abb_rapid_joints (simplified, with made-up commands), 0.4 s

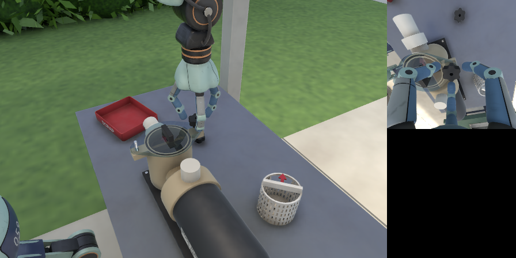R joints 2 21 97 1 51 46, 484 -16 849, -1 0 -100, 67 -74 -1, 49, tips 0 -33 146, 28 16 146, -28 16 146. Torso joints 152. Base. Camera 242 -492 1248, 34 70 -63, 89 -45 -2
MoveAbsJ [1.9,21.2,97.2,0.6,50.8,45.7], v10, fine, tool0;
g_MoveTo 48.6;
Set_thumb [0.0,-32.5,146.5];
Set_index [27.6,15.9,146.0];
Set_middle [-28.3,16.2,146.5];
Set_torso [151.6];
Set_base [0.0,0.0,0.0];

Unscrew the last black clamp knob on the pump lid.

MoveAbsJ [1.9,21.3,97.2,0.6,50.8,100.9], v10, fine, tool0;
g_MoveTo 49.1;
Set_index [28.5,16.1,146.1];
Set_middle [-28.2,16.1,146.5];
Set_base [0.0,-0.1,0.0];
